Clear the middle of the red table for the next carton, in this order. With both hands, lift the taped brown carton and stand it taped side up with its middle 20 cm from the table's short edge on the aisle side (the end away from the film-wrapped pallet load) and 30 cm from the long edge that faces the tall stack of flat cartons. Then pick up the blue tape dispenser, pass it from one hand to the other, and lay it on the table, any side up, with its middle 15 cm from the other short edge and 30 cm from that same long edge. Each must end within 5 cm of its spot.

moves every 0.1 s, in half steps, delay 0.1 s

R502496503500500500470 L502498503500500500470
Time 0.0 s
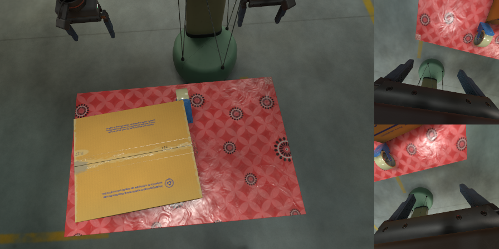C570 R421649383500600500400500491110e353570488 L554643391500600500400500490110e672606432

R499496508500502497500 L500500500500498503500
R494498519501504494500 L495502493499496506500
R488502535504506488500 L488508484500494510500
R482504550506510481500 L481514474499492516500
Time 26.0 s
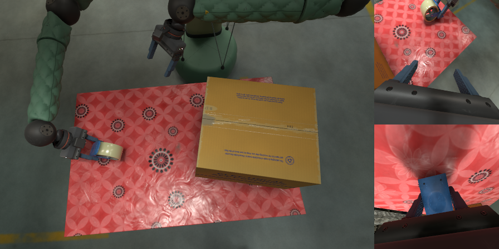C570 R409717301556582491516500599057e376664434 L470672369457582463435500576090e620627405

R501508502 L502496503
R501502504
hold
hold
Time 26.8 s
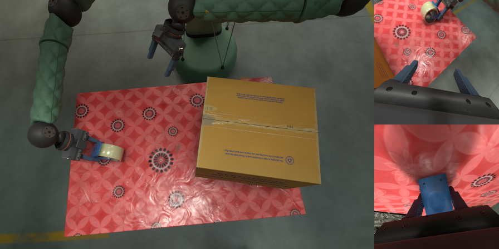C570 R409720301557582491516500599057e377665434 L470672369457582463435500576090e620627405

R501496502500500500533
hold
hold
hold
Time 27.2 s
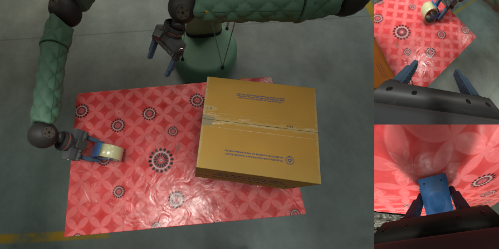C570 R409720301557582491516500599083e378665434 L470672369457582463435500576090e620627405

hold
hold
R498490504
R492482506e514494485
R483468507e509488489
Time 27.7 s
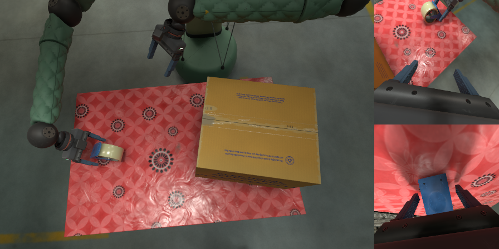C570 R408719301557582491516500599090e377664434 L470672369457582463435500576090e620627405

R473452507e507484490
R466438514e500480493
R460424523
R458416535
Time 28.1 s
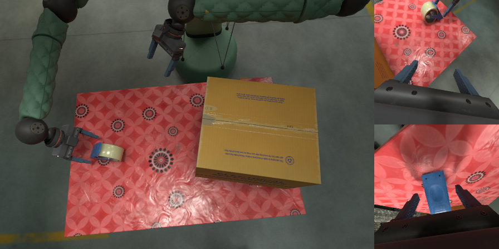C570 R402709304556582491516500599090e372659437 L470672369457582463435500576090e620627405

R465416544
R469422549
R475434545
R486452535
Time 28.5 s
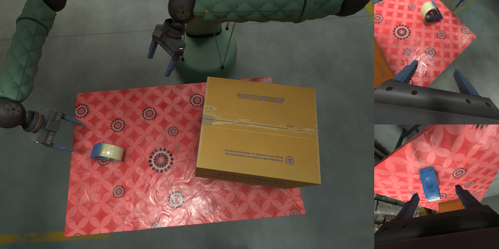C570 R395694312556582491516500599090e365654444 L470672369457582463435500576090e620627405

R493470522
R500486510
R501492504
hold
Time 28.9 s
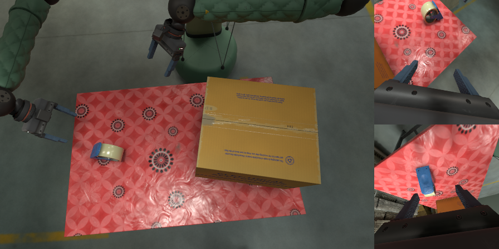C570 R392688316557582491516500599090e361652449 L470672369457582463435500576090e620627405

L502496503
hold
R502496503
hold
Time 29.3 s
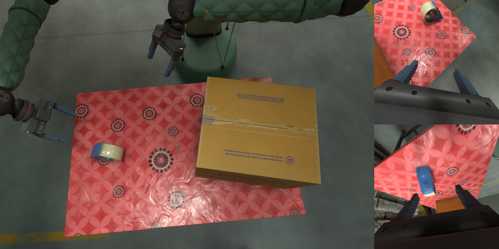C570 R392687316557582491516500599090e361652449 L470672369457582463435500576090e620627405

hold
hold
hold
hold
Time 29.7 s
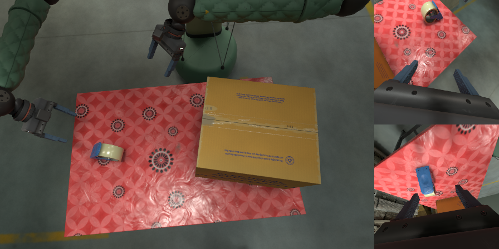C570 R392688316557582491516500599090e361652449 L470672369457582463435500576090e620627405

hold
hold
hold
hold
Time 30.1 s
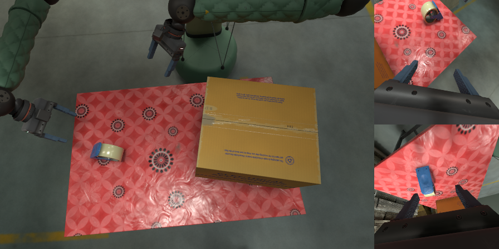C570 R392688316557582491516500599090e361652449 L470672369457582463435500576090e620627405

done
